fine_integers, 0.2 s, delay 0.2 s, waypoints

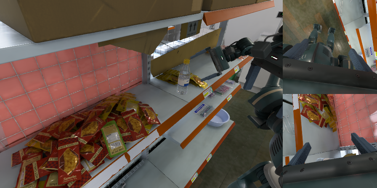R 297 -419 241, 85 -12 -51, 41 -43 80, 110. L 283 -56 322, 0 0 -100, 0 -100 0, 110. Camera 617 241 550, -6 -83 -55, -100 8 -1
29665,-41929,24067,19832,11533,10301,11000,28309,-5617,32188,31388,22,-6,11000

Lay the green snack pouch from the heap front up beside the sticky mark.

26103,-39480,18834,26218,7888,11242,11000,28321,-5653,32182,31391,17,4,11000
